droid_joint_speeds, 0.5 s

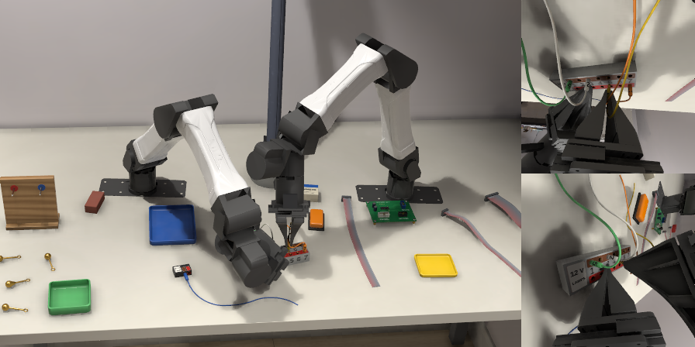R joints 29 44 78 66 42 -9, 329 -12 31, -44 61 -66, -36 55 75, 0. L joints 53 15 105 43 113 47, 313 24 47, 47 2 -88, 3 100 4, 5. Camera 1728 -114 1160, -83 4 -55, 2 100 5

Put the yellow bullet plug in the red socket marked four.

[0.00, 0.00, 0.00, 0.00, 0.00, 0.00, 1.00, -0.01, 0.00, 0.00, 0.00, 0.01, 0.05, 1.00]
